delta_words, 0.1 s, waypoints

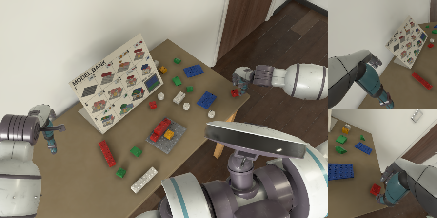R 372 1186 907, 0 100 0, -23 0 97, 44, tips 21 26 153, 30 89 154, 6 90 154. L -398 907 501, -1 100 0, 27 0 -96, 119, tips 22 14 152, 30 -130 154, 6 -130 154. Base. Camera 1240, 0 84 55, 100 0 0

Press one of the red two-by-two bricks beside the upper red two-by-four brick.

R left 12 down 22 near 4 tipaway 0 close 2t500502500i500500500m500499500 L right 0 tipaway 0 B500500500
